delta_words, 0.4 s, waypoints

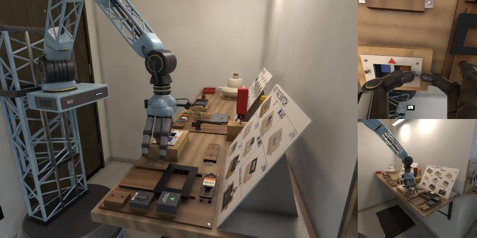R -58 327 764, 0 100 0, -25 0 -97, 12, tips 0 -19 158, 30 106 171, 0 16 160, -30 105 171. Base. Camera 384, 0 30 95, 100 1 0

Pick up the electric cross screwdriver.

R up 2 open 2t500499500i500518487m500501500r500517488 B500500500
